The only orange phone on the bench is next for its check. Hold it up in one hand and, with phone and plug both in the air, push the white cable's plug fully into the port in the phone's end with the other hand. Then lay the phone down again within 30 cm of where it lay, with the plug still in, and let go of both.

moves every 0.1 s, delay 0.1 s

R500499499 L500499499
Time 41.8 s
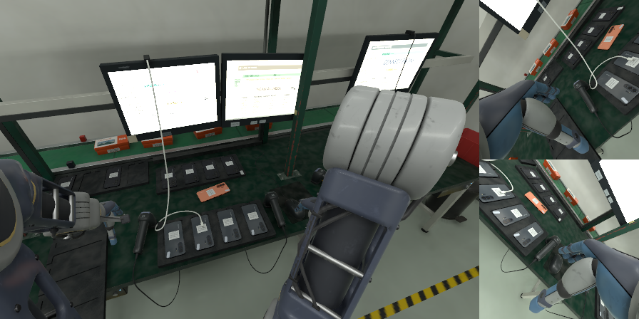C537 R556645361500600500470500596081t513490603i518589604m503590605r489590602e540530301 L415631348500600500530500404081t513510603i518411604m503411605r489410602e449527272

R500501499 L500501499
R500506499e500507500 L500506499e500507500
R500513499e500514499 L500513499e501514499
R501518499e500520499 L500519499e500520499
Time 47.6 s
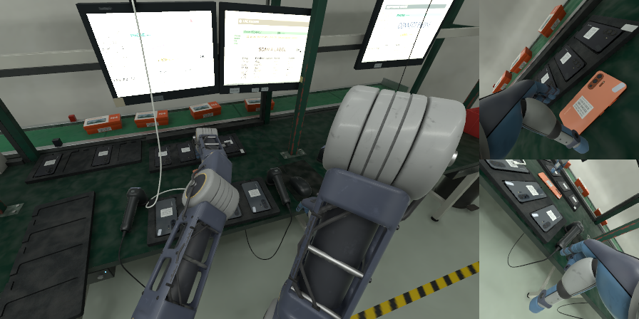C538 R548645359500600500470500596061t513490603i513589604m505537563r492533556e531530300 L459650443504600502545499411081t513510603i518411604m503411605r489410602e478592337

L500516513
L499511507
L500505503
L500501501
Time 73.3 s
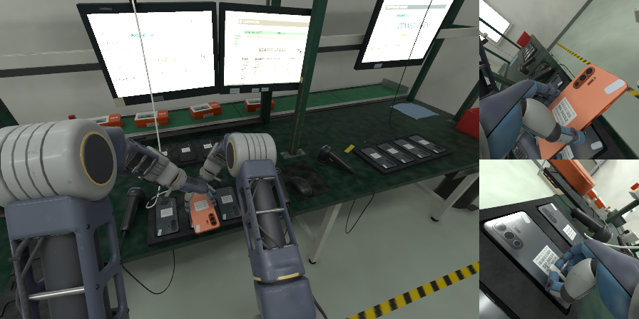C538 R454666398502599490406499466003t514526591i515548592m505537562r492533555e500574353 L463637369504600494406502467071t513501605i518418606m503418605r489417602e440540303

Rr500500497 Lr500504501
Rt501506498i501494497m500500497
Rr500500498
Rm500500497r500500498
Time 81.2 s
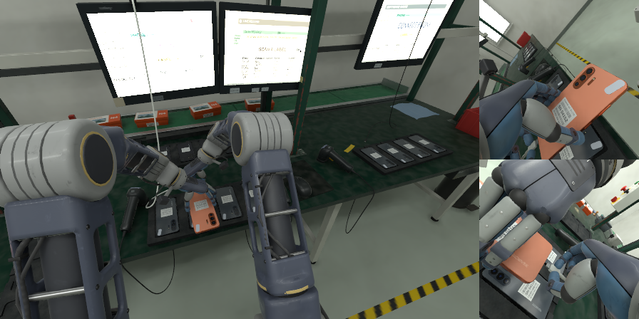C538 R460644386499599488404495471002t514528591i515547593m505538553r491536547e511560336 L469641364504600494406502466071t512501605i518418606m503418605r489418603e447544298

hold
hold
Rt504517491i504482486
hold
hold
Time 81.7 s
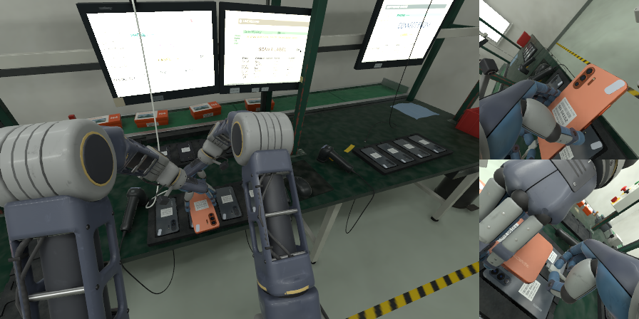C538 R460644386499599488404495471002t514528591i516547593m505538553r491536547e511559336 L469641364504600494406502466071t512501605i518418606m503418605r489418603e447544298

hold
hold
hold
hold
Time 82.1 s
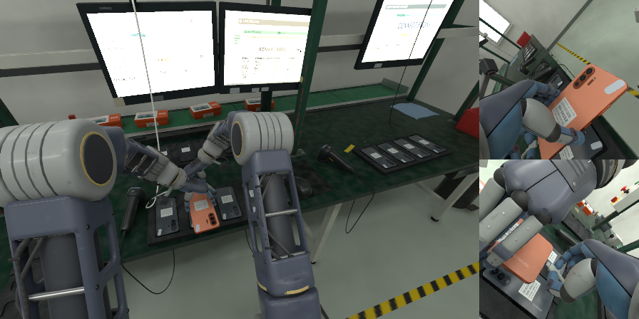C538 R460644386499599488404495471003t516527591i516546593m505538553r491536547e511559336 L469641364504600494406502466071t512501605i518418606m503418605r489418603e447544298

hold
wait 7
R500498499503498499500
R500498500506495499500
R500498500507494499500
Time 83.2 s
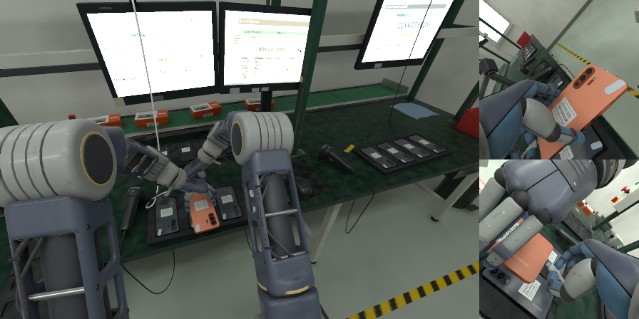C538 R460644386499599490405496470003t516527591i516546592m505538553r491536547e511559336 L469641364504600494406502466071t512501605i518418606m503418605r489418603e447544298

R500498500507495499500
R500498499
R501499497502499500500
hold
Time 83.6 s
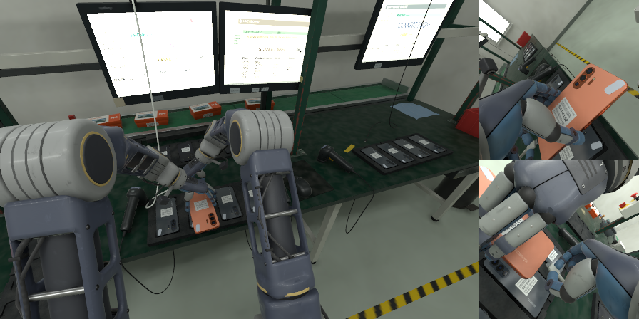C538 R460643387501600498407500463003t516527591i516546592m505538553r491536547e510557334 L469641364504600494406502466071t512501605i518418606m503418605r489418603e447544298

hold
Lt501474499i500512501m500509500r501503500
R501499499
hold
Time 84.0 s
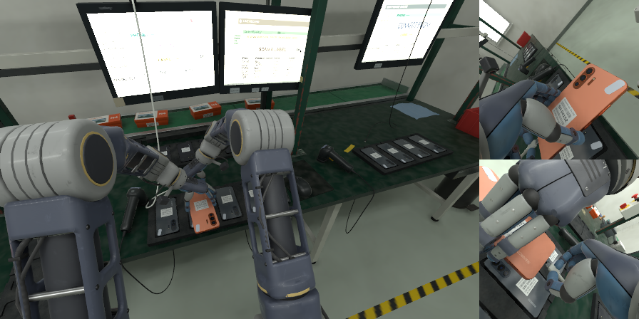C538 R461643386501600499407501463003t516527591i516546592m505538553r491536547e510557334 L469641364504600494406502466071t512501605i518418606m503418605r489417603e447544298

hold
hold
R499500501499499496500
R498500501497497492500
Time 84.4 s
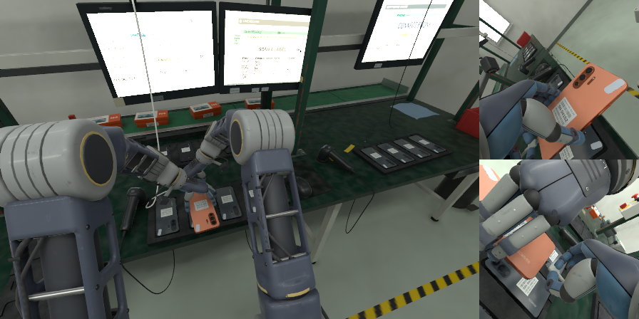C538 R461643386501600499407501463003t516527591i516546592m505538553r491536547e510557334 L469641364504600494406502466070t513501605i518418606m503418605r490417602e447544298

R499500499498498494500
hold
R501499498500500499500 Lr500504501
R500499498t502518489i504484487
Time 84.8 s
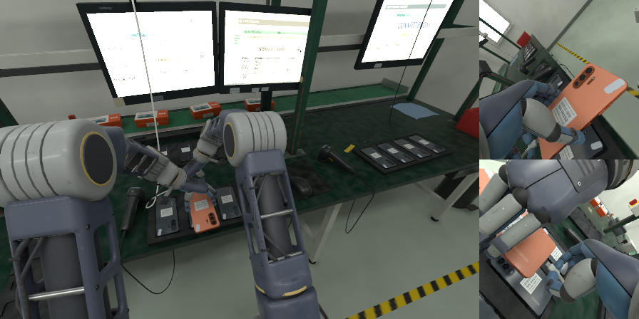C538 R461644386509600497408507461003t516527591i516546592m505538553r491536547e507559335 L469641364504600494406502466070t513501605i518418606m503418605r490417602e447544298

hold
hold
hold
R500499498
R501499497
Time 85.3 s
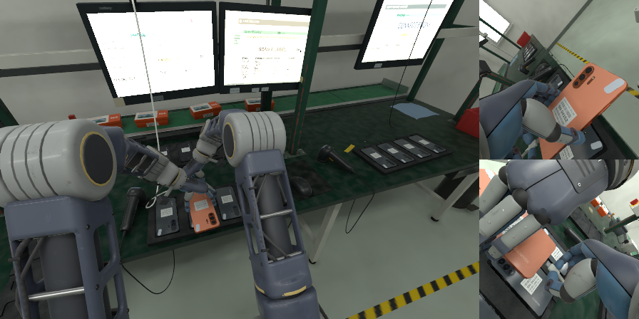C538 R461644386509599496408507460003t516527591i515546592m505538553r491536547e507559335 L469641364504600494406502466070t513501605i518418606m503418605r490418603e447544298

R501500495
R502500495
R501499496
hold
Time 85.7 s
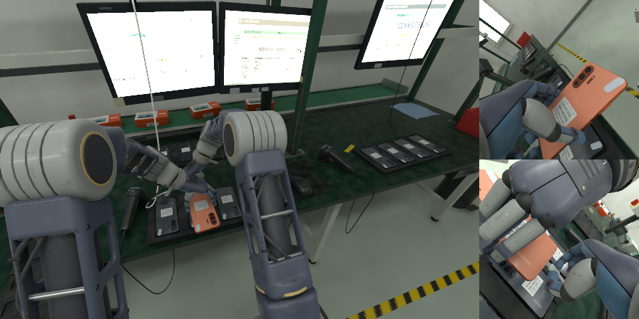C538 R461644385509600497408507461003t516527591i515546592m505538553r491536547e507558334 L469641364504600494406502466070t514501605i518418606m503418605r490418603e447544298

Lt498475499i500513502r500503500
hold
hold
R500499500
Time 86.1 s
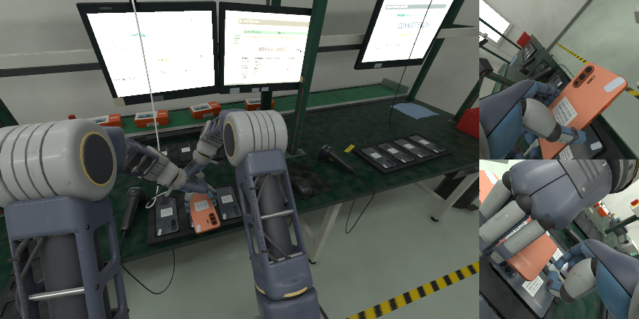C538 R461644385509600497408507461003t516527591i515546592m505538553r491536547e507558334 L469641364504600494406502466071t514501605i518418606m503418605r490418602e447544298

R500499501
R499499503
R498499504t501518489i504484488
R499499502
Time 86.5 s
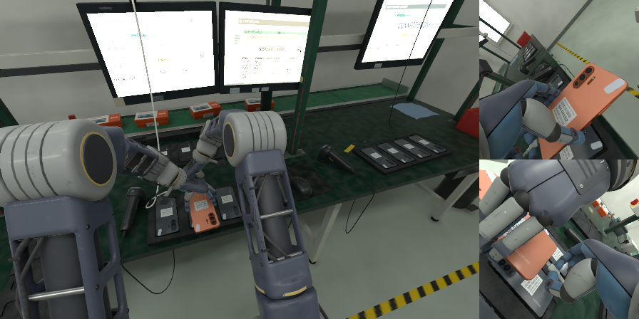C538 R461644386509600496408507460003t516527591i515546592m505538553r491536547e507558334 L469641364504600494406502466070t513501605i518418606m503418605r490417602e447544298

R500499499
R501499498
hold
hold
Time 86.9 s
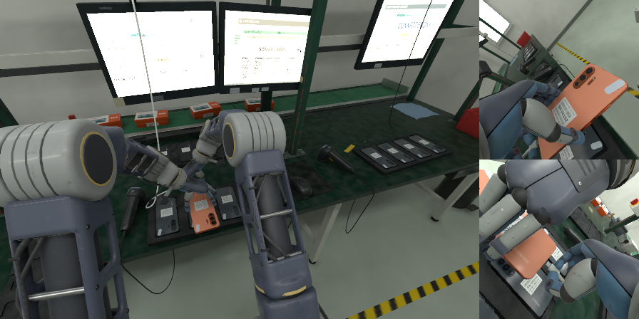C538 R461644386509600496408507460003t516527591i515546592m505538553r491536547e507559335 L469641364504600494406502466071t513501605i518418606m503418605r490417602e447544298

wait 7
R501498498
R502497497
R502498496
R502499495
hold
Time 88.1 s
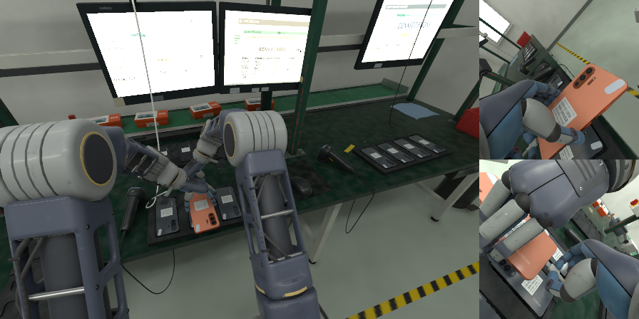C538 R461644385509600497408507460003t515527591i515546592m505538553r491536547e507558334 L469641364504600494406502466071t513501605i518418606m503418605r490417602e447544298

hold
hold
R502500497499503500500
R503500495499506500500
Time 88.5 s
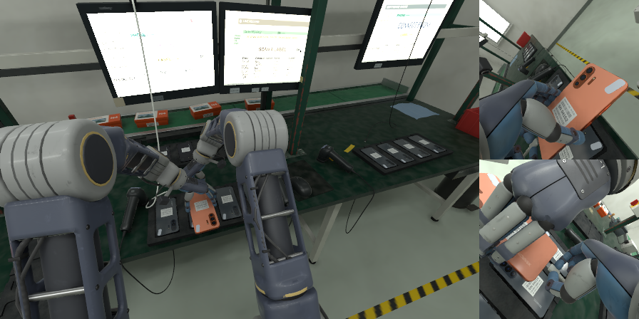C538 R461644385509600497408507461003t515527591i515546593m505538553r491536547e508557334 L469641364504600494406502467071t513501605i518418606m503418605r490417602e447544298

hold
hold
Lt498475499m500509500r500505501
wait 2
R503500496499504500500t503521486i505481484 Lt499463496i498520501m500513500r499505501
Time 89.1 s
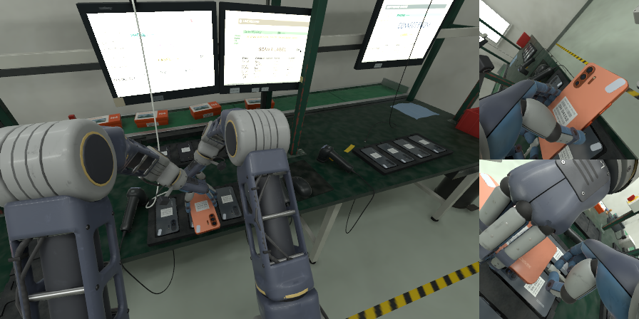C538 R462644384509599495406507465003t514527591i515547593m505538553r491536547e508556333 L470641364504600494406502467071t514501605i519418606m504418605r490418603e447544298

R504501494498507499500t503522486i505480484 Lt499460495i498521501m500514500r499506501
Ri505480483 Lt499460494i498522501
Lr500506501
hold
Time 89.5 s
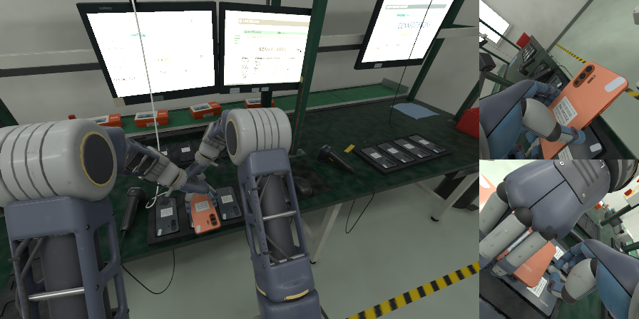C538 R462644383509599493404507471002t512528591i515547593m505538553r491536547e508556332 L470641363504600494406502467070t514500605i519418606m504418605r490418603e447544298

Lm499515499
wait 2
R503500495498502499500
R504501494497504499500
R503501495498503499500
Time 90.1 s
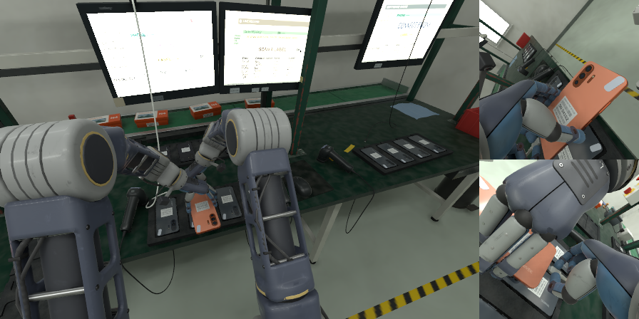C538 R462644383510599491404507473002t511528591i515547593m505538553r491536547e508556332 L470641363504600494406502467070t514500605i518418606m504418605r490417603e447544298

R503501496
hold
L497498502501499501500
hold
Rt508521485
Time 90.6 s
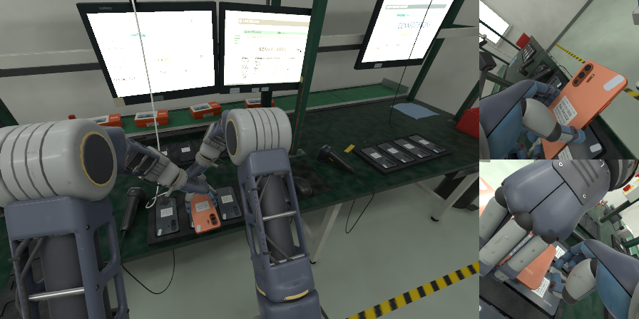C538 R463645382510599490404507475002t510528591i515547593m505538553r491536547e508555332 L470641363504600494405502468070t514500605i518418606m504418605r490417603e447544298

R502500497499500500500
R502500497496500499500 Lt497461494i499523501r500505501
R501500498494500498500
R501500499494500497500
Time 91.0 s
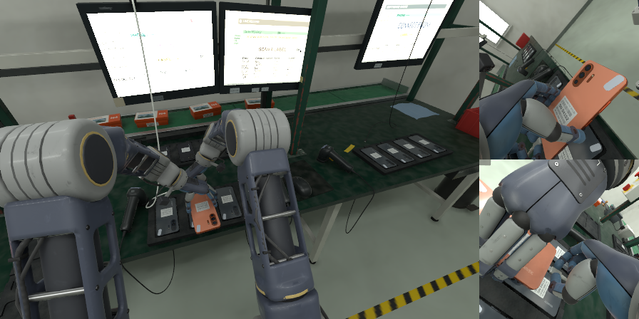C538 R463645382511599487404507475002t511528591i515547593m505538553r491536547e508556332 L470641363504600494405502468070t514500605i519418606m504418605r490417603e447544298

R501500499494500497500
R501500499496500498500
hold
hold
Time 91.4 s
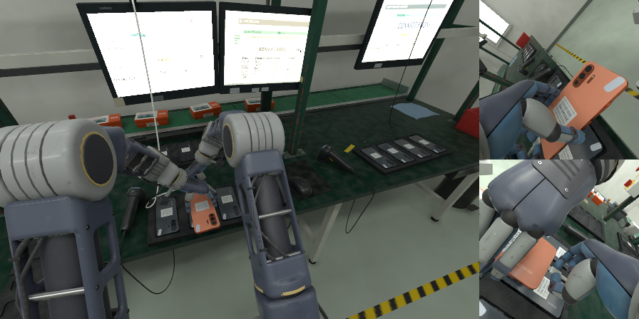C537 R459640380514597481404509475002t511528591i516547593m505538553r491536547e503555332 L466636361504600494405502468070t513500605i519418606m504418605r490417603e443540295

R502500496499504500500
R503500496499507500500
R503500496500506500500t509522485i505480484
hold
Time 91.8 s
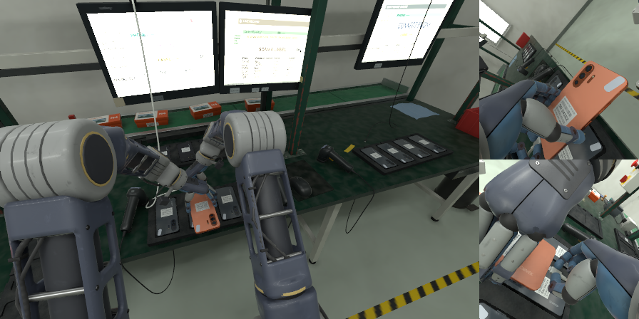C538 R463645383512597479402508480002t511528591i516547593m505538553r491536547e507558334 L470641363504600494406502467070t513500605i519418606m504418605r491417603e447544297

hold
hold
hold
hold
R500499499500499500500
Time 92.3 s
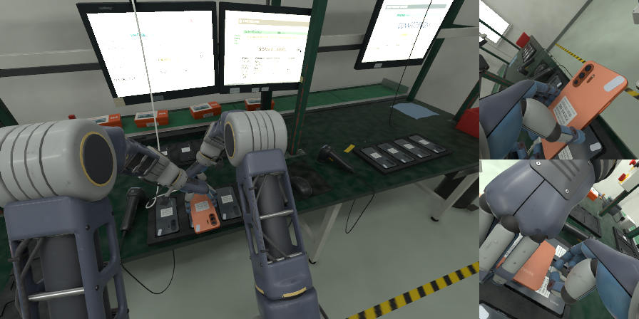C538 R463645382512597480402508481002t513528591i515547593m505538553r491536547e507558334 L470641363504600494406501467070t513500605i519418606m504418605r491417603e447544297

R499499500500498500500
R499499502500497500500
R499499502
R499499501500499500500
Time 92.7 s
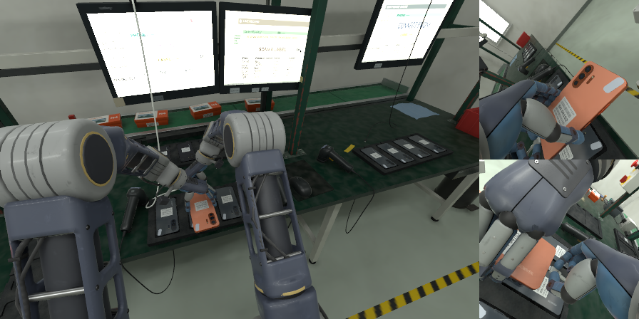C538 R462645384513597480403508478002t514528591i515547593m505538553r491536547e507559335 L469641364503600494406501467070t512500605i518418606m504418605r490417603e447544298

hold
Lt501460494r500504500
R500499499500500500500
Rt505517490i504484488
Rt502506497i501494497 Lt502460494r500506501
Rt500499500i500501500
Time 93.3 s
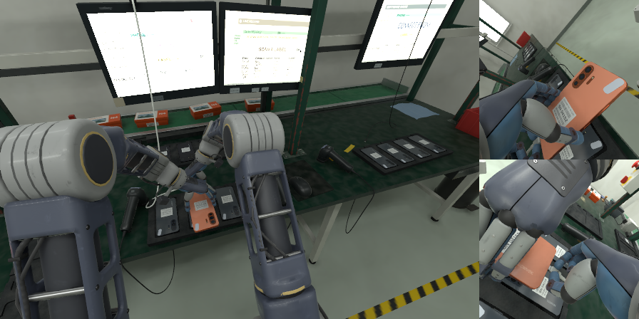C538 R462645384513597480403508478002t514528591i515547593m505538553r491536547e507560335 L469641364503600494406501466070t511500605i518418606m503418605r490417603e447544298

Rt500497500i500503500
Rt500494500i499506500
Rt500493500i499511499m500499504r500499504
Rt500496500i499508499m500500505r500498505
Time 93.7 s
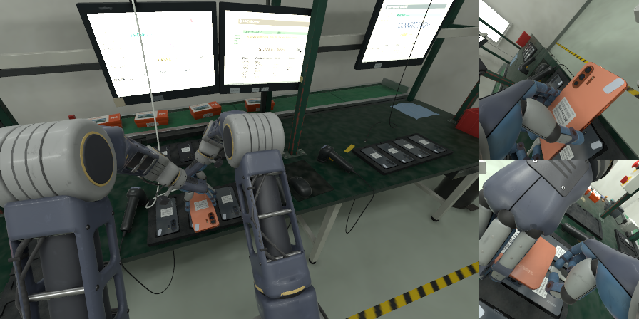C538 R462645384513597480403508478007t514525591i515550593m505538553r491536547e507560335 L469641364503600494406501467070t512500605i518418606m503418605r489417603e447544298

Rt501499500i500504499m500500505r501498506
Rm500500505r500499504 Lt503460494r500505500
Rt500501499m500499504r500500503
Rm500499503r500500502
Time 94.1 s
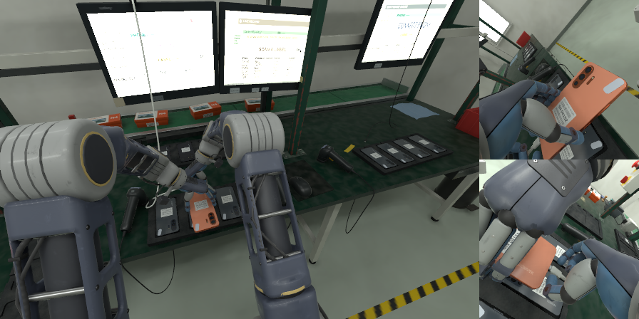C538 R462645384513597480403508478014t514521591i514557592m505537559r492534553e507560335 L469641364503600494406501466070t512500605i518418606m503418605r489417603e447544298

hold
Li499523501r500506501
hold
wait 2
R500499501501499500500
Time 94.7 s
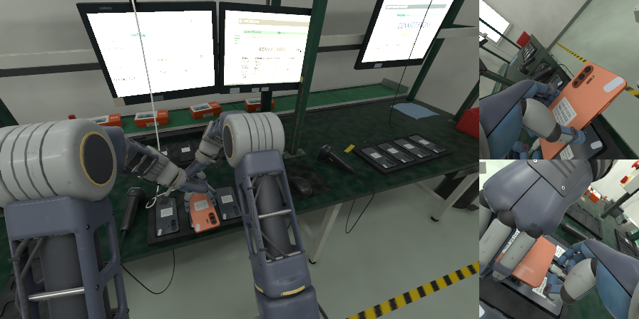C538 R462645384513597480403508478012t514522590i515557592m505536562r492534555e507560335 L469641364503600494406501467070t513500605i517418606m503418605r489418603e447544298

R499500503502498501500
R497500504503497502500
R496500505504497502500
R496500506504496501500
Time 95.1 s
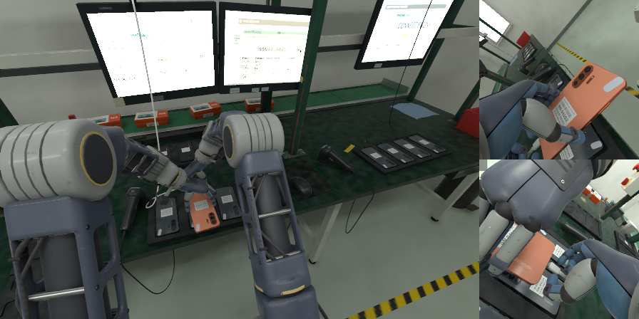C538 R462645385512598482403508475012t514522590i515557592m505536562r492534555e507560336 L469641364503600494406501467070t513500605i517418606m503418605r489418603e447544298

R497500506504496501500 Lt500460494r501505500
R497500505504497502500
R498500503503498501500
hold
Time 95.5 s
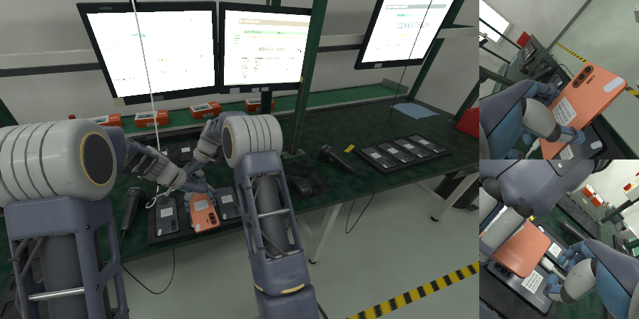C538 R460645388511599489405507471012t514522590i515557592m505536562r492534555e506561337 L469641364503600494406501467070t513500605i517418606m503418605r489418603e447544298

R500499500
hold
hold
R501499498t500505500i500495499
R501499497 Lt499460494r501506501
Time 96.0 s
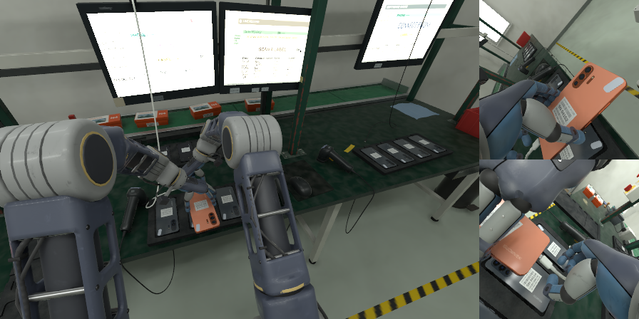C538 R460645389511599490405507470012t514522590i515557592m505536562r492534555e506562337 L469641364503600494406501467070t513500605i517418606m503418605r489418602e447544298

Ri500495500
Ri500495500
Ri500495500
Rt500501500i500495500
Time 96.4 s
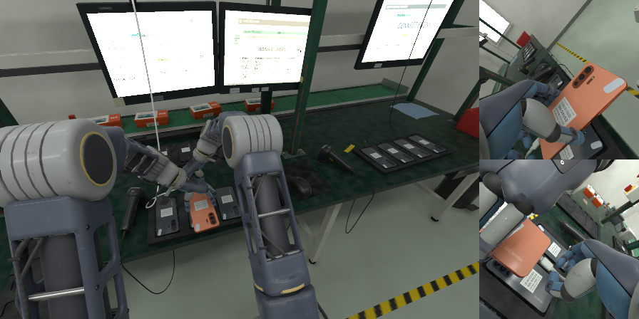C538 R460645388511599490405507470004t514527590i515550592m505536562r492534555e506561337 L469641364503600494406501467070t512500605i517418606m503418605r490418603e447544298

Rt500502500i500495500
Rt501503500i501495500
Rt501504500i501495499
Rt500504500
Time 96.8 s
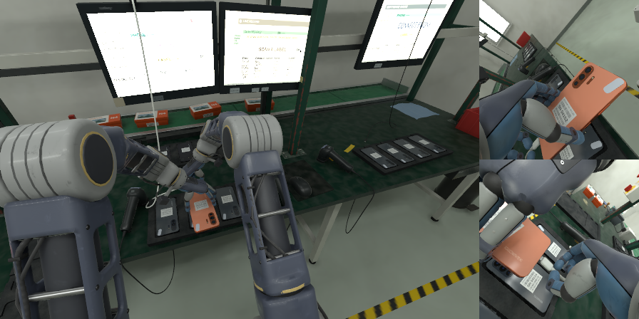C538 R460645388511599490405507470000t515529590i516544592m505536562r492534555e506561337 L469641364503600494406501466070t512500605i517418606m503418605r490418603e447544298

Rt500504500i501496499
Rt500504500i501496499
Rt500505499
Rt500504497i500496497
